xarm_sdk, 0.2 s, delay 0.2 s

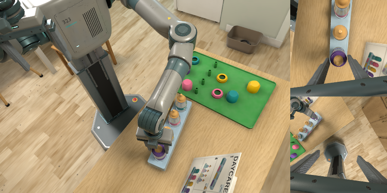R 339 -218 545, 0 1 -100, -50 -87 -1, 128. L 656 -76 134, 0 0 -100, 80 60 0, 62. Base. Camera 946 -227 998, -51 26 -82, 63 76 -14
right.set_servo_cartesian([338.7, -217.8, 545.1, -179.7, 0.0, -30.0])
right.set_gripper_position(850)
left.set_servo_cartesian([655.6, -76.2, 133.6, -179.9, -0.3, 127.0])
left.set_gripper_position(411)
base.move(0.0, 0.0, 0.0)

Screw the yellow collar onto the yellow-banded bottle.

right.set_servo_cartesian([338.7, -217.8, 544.4, -179.8, 0.0, -30.0])
left.set_servo_cartesian([654.7, -74.9, 157.0, -179.9, -0.3, 128.5])
